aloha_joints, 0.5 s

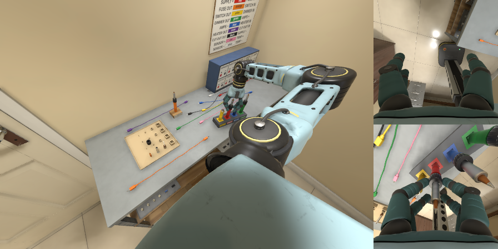R joints 73 112 -91 85 -79 79 -54, 234 -645 134, -5 9 -99, -91 -42 0, 21, tips 18 -19 131, 19 19 131, -19 18 131, -19 -18 131. L joints 136 67 -115 117 -67 98 -41, 391 268 328, 0 0 -100, 0 -100 0, 112, tips 19 66 131, 19 -66 131, -19 -66 131, -19 66 131. Torso joints 723. Base. Head -52 50. Camera 100 -62 619, 40 -51 -76, -78 -62 0
[2.366, 1.161, -2.008, 2.051, -1.166, 1.703, -0.722, 1.00, 0.019, 0.066, 0.131, 0.019, -0.066, 0.131, -0.019, -0.066, 0.131, -0.019, 0.066, 0.131, 1.275, 1.951, -1.583, 1.478, -1.371, 1.381, -0.941, 0.19, 0.018, -0.019, 0.131, 0.019, 0.019, 0.131, -0.019, 0.018, 0.131, -0.019, -0.018, 0.131, 0.723, 0.000, 0.000, 0.000, -0.901, 0.864]

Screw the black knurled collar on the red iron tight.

[2.366, 1.162, -2.008, 2.050, -1.166, 1.704, -0.722, 1.00, 0.019, 0.066, 0.131, 0.019, -0.066, 0.131, -0.019, -0.066, 0.131, -0.019, 0.066, 0.131, 1.249, 1.958, -1.569, 1.483, -1.328, 1.329, -0.449, 0.01, 0.018, 0.006, 0.118, 0.019, -0.019, 0.108, -0.019, -0.017, 0.111, -0.019, 0.017, 0.111, 0.722, 0.000, 0.000, 0.000, -0.899, 0.865]
